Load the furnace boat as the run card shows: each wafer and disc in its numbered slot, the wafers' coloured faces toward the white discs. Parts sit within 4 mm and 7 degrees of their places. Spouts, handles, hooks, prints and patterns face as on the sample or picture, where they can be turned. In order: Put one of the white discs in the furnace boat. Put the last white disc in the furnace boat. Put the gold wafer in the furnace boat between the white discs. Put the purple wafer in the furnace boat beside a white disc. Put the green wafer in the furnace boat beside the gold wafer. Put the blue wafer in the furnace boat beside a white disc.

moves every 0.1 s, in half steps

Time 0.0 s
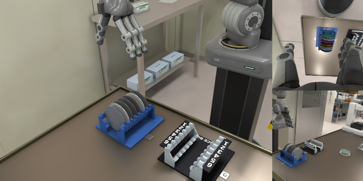C533 R479580450500600500577500436152t500408676i530590678m500590678r470590678e569481478

hold
Ri500503499r500503499
Ri500513494r500513494
Ri500520490r500520490
Ri500528483r500528483
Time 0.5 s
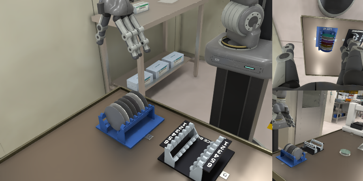C533 R479580450500600500577500436152t500408676i530606671m500590678r470606671e569481478

Ri500521485r500521485
Ri500511491r500511491
Ri500505496r500505496
hold
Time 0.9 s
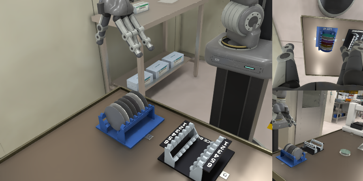C533 R479580450500600500577500436152t500407676i530619662m500590678r470619662e569481478

Rt500501500i500507494m500499500r500507494
R503506495t500509500m500491500
R509514486t500512500i500503497m500488500r500503497
R517526473t500511499m500489499
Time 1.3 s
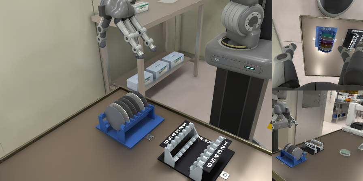C533 R481582448500600500576500436139t500417676i530624658m500579679r470624658e569481478

R525540461t500509499m500490499
R532558454500502500500t500507500m500489500
R536574447t500507500m500488500
R531576451500502500500t500507500m500495500
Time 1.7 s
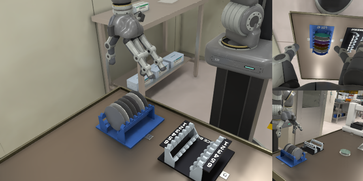C533 R488596438500600500576500435117t500426676i530625657m500566678r470625657e568482475

R526570459t500507500m500495500
R516556475t500508500m500496500
R509540489t500504500m500499500
R502524497t500506501i500497503m500485500r500497503
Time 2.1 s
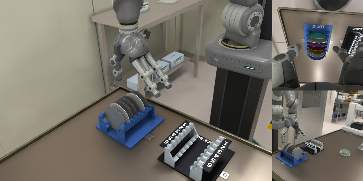C533 R491607433500600500575500434107t500433676i530625657m500563678r470625657e564484471

Rt500501500i500501500m500498500r500501500
R500500500t500503499
Rt500503499i500500499m500498500r500500499
Rt500502499m500503500
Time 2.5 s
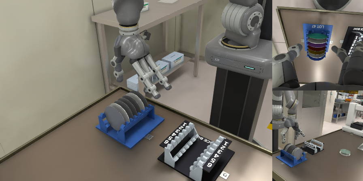C533 R491608433500600500576500434098t500436676i530622659m500558678r470622659e563484471

R500508500t500501500i500502498r500502498
R500522500500502500500
R501542498
R501560498
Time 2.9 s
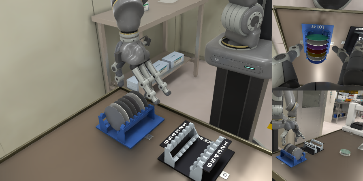C533 R491614433500600500575500434101t500436676i530623659m500561678r470623659e561485470

R501562498
R500552500
R500536500
R500524500
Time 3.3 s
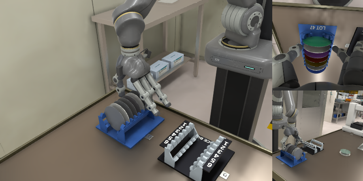C533 R491625432500600500575500434101t500436676i530623659m500561678r470623659e555489467

R500514500
hold
hold
Rt500501500i500502498m500499500r500502498
Rt500505500m500495500
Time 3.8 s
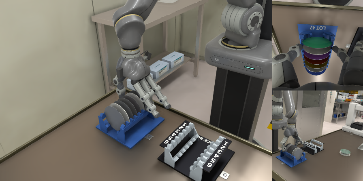C533 R491626432500600500575500434100t500437676i530622659m500561678r470622659e554489467

hold
Rm500495500
Rt500498500m500495500
Rm500495500
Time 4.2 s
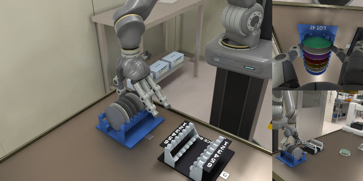C533 R491626432500600500575500434094t500438676i530622660m500556678r470622660e554489467

Rt500501500i500502498m500497500r500502498
Rt500504500i500499501r500499501
Rt500506500i500497502m500496500r500497502
Ri500497502r500497502
R500498500i500498502r500498502
Ri500494504r500494504
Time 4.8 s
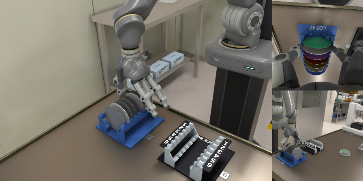C533 R491626432500600500575500434092t500440676i530618662m500555678r470618662e554489467

R500498500
R500496500i500496503r500496503
Ri500497502r500497502
R500496500
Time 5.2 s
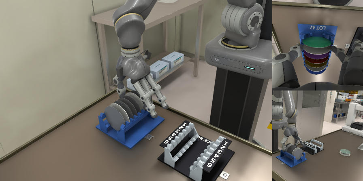C533 R491625432500600500575500434092t500440676i530613666m500555678r470613666e554489467

R500494500
R500494500
R500494500
R500492500
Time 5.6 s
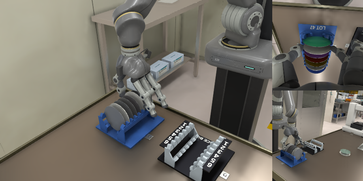C533 R491624432500600500575500434092t500440676i530611668m500555678r470611668e555488467

R500490500
R500486500
R500482500
R500478500
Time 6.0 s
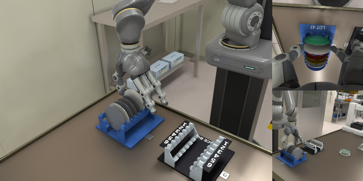C533 R491621432500600500575500434092t500440676i530611668m500555678r470611668e556487468

R500472500
R500470500
R500472500
R500476500
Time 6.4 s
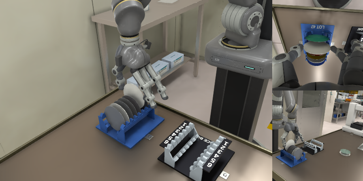C533 R491615432500600500575500434092t500440676i530611668m500555678r470611668e560486470

R500482500
R500488500
hold
hold
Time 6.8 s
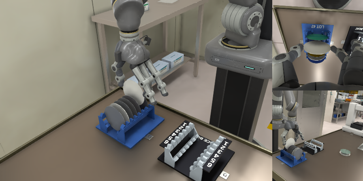C533 R491612432500600500575500434092t500440676i530611668m500555678r470611668e561485470

R500498500
R503488499
R505474496
R516456486
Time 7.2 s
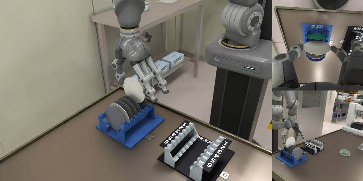C533 R492608432500600500575500434092t500440676i530611668m500555678r470611668e563484471

R530444474
R548446457
R561456444
R569472440
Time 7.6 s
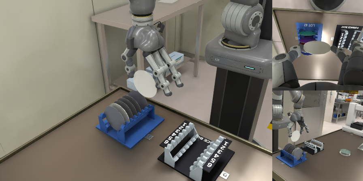C533 R503597422500600500575500434092t500440676i530611668m500555678r470611668e572481472

R573484437
R574492436
R573498433
R572502434
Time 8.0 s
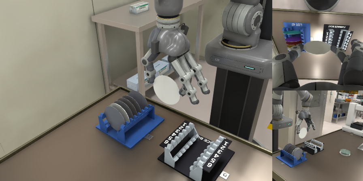C533 R519596407500600500575500434092t500440676i530611668m500555678r470611668e578480471

R574504436
R573514437
R569526440
R559538448
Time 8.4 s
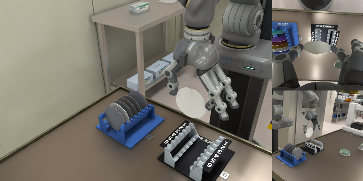C533 R535600394500600501575500434092t500440676i530611668m500555678r470611668e579480467

R547542459
R530538474
R516528486
R506514494
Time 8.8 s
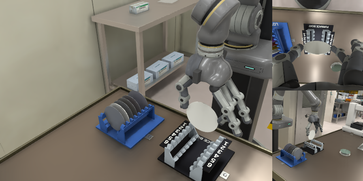C533 R541608389500600501575500434092t500440676i530611668m500555678r470611668e576482461

R501504498
hold
hold
R500514500
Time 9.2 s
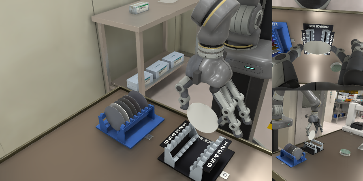C533 R541608388500600500575500434092t500440676i530611668m500555678r470611668e576482461

R504530498
R504542498
R501546498
R500540500
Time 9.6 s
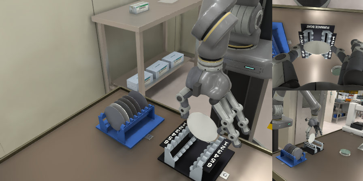C533 R541618388500600500575500434092t500440676i530611668m500555678r470611668e573484457

R500530500
R500522500
R502518501
R500514500
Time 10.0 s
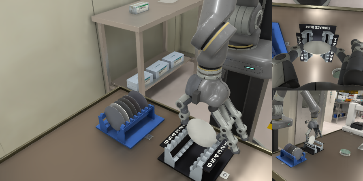C533 R541622388500600500575500434092t500440676i530611668m500555678r470611668e571486454

R500512500
R500512500
R500510500
R500510500
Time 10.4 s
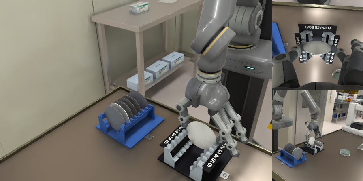C533 R541625388500600500575500434092t500440676i530611668m500555678r470611668e569487453

R500508500
R500504500
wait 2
Rt500502500m500498500
Rt500499500m500500501
Rt500498500m500502500
Rt500497500m500502500
Rt500496500m500504500
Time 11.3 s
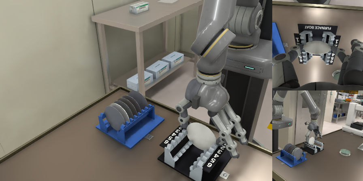C533 R541626388500600500575500434097t500437676i530611668m500558679r470611668e569487452

Rm500503500
Rt500499500i500507495m500504500r500507495
Ri500510493r500510493
R499494502i500511492r500511492
R499480502i500507494r500507494
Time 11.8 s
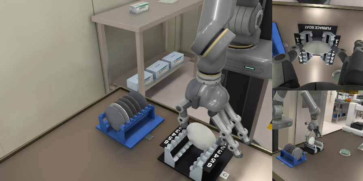C533 R541625388500600500575500434101t500436676i530620661m500561679r470620661e569487453

R498460503i500504496r500504496
R490440508i500502498r500502498
R472434522i500505496r500505496
R450440537
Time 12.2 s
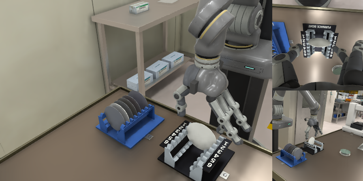C533 R538614390500600500575500434101t500436676i530621660m500561679r470621660e573483460

R430456543i500503497r500503497
R415476541
R405490537
R404498532
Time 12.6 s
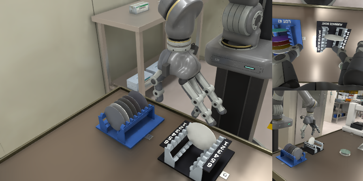C533 R520607399500600500575499434101t500436676i530624657m500561679r470624657e571483464

R404502529
R402502528
R404502529
R406502533
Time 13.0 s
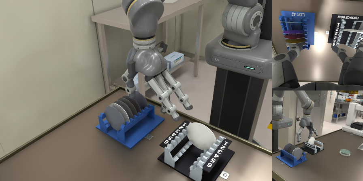C533 R499607406501600500575499434101t500436676i530624657m500561679r470624657e561487463

R410512538
R416526544
R431544542
R453558534
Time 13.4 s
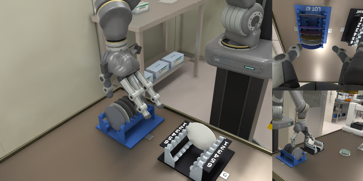C533 R481613415501600500575499434101t500436676i530624657m500561679r470624657e549492463

R474560522
R491550511
R499536502
R501524498
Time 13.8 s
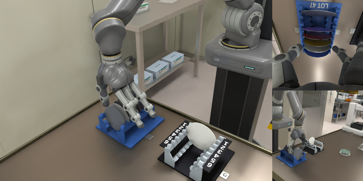C533 R477624418501600500575500434101t500436676i530624657m500561679r470624657e543497461

R503516499
hold
R500500500
hold
hold
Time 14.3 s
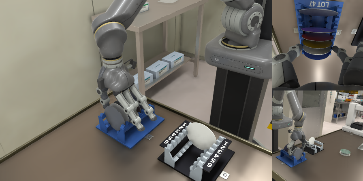C533 R477626418500600500575500434101t500436676i530624657m500561679r470624657e543497461

Rt500505500m500496500
hold
hold
Rt500498500m500496500
Rm500496499
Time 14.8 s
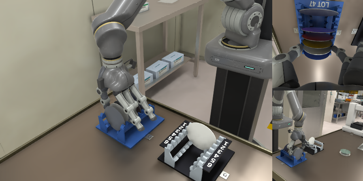C533 R477626418500600500575500434095t500439676i530624657m500558678r470624657e543497461

Rm500496500
Rm500500499
Rt500504500i500498502m500496500r500498502
Ri500493506r500493506
Rt500505500i500493506m500495500r500493506
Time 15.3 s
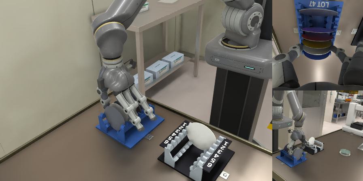C533 R477626417500600500575500434093t500438676i530622659m500555678r470622659e543497461

Rt500505500i500493506m500495500r500493506
R500498500i500494504r500494504
Ri500496503r500496503
R500496500
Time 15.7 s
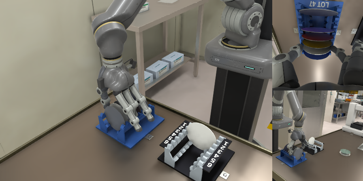C533 R477626417500600500575500434092t500439676i530614666m500555678r470614666e543497461

R500496500i500497502r500497502
R500496500
R500496500
R500496500
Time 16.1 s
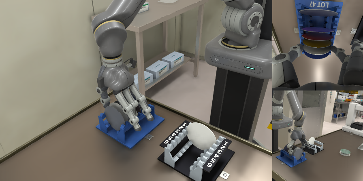C533 R477625417500600500575500434092t500439676i530611667m500555678r470611667e543497461

R500494500
R500494500
R500492500
R500490500
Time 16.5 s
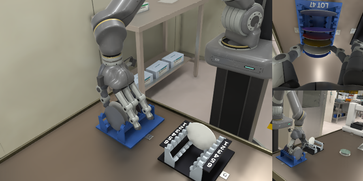C533 R477624418500600500575500434092t500439676i530611667m500555678r470611667e544496461

R500486500
R500482500
R500478500
R500474500
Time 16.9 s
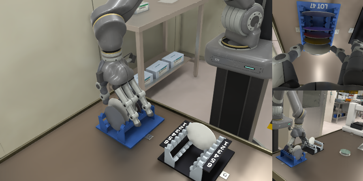C533 R477620418500600500575500434092t500439676i530611667m500555678r470611667e545495462

R500472500
R500472500
R500476500
R500480500
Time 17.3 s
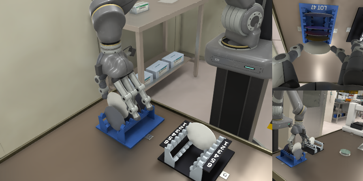C533 R477614417500600500575500434092t500439676i530611667m500555678r470611667e548493463

R500486500
hold
hold
hold
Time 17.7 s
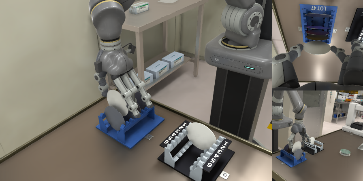C533 R477612417500600500575500434092t500439676i530611667m500555678r470611667e548493464

R501486498
R506468494
R521450482
R538440467
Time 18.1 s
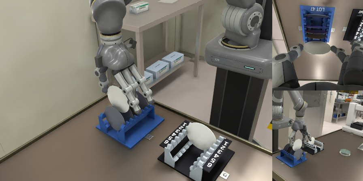C533 R479606416500600500575500434092t500439676i530611667m500555678r470611667e552491465

R556446453
R570458442
R581474440
R588488440
